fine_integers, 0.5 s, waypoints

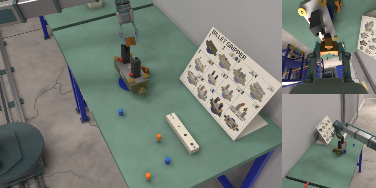R 728 -341 235, 1 -38 -92, 94 -32 14, 43. Base. Camera 273 -1321 1027, 32 61 -73, 89 -46 0
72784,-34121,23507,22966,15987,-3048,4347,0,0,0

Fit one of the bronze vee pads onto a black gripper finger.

71409,-32944,22343,19749,18912,-3977,3431,0,11,0
